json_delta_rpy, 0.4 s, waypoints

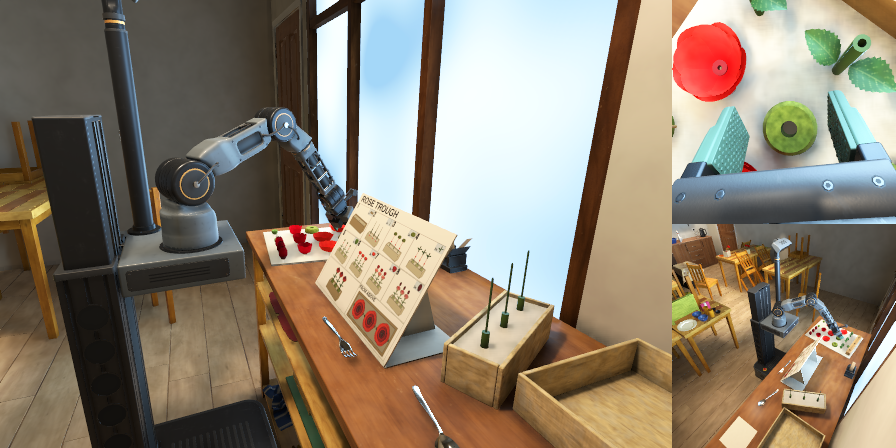R 632 266 60, 50 40 -77, 63 -78 0, 72. Base. Camera 33 -1050 500, 37 88 -28, 92 -39 0

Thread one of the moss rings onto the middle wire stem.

{"arm": {"position": {"x": -0.3, "y": -0.4, "z": -28.0}}}
